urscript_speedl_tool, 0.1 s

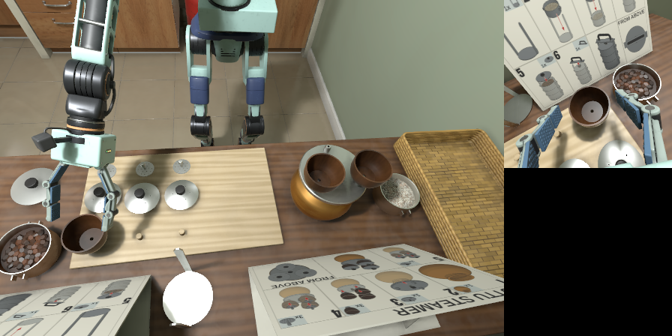R -309 568 209, -12 68 -72, -99 -1 15, 102. Camera 684, 8 85 53, 100 -9 0

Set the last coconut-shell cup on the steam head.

speedl(in_tool([-0.033, -0.003, 0.080, 0.00, 0.00, 0.00]), a=5)
rq_move(67)
